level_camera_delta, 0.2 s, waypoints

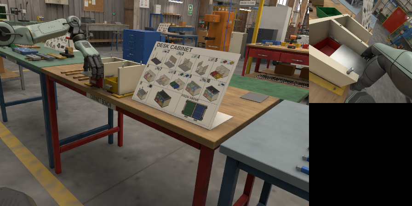R -302 291 1196, 3 100 2, 74 -1 -67, 103, tips 19 -4 148, 27 118 150, 5 118 150, -16 118 145. Base. Camera 1233, 2 34 94, 100 -6 0

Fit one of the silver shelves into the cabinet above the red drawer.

R500499500500500500501t500500500i500502500m500502500r500501500
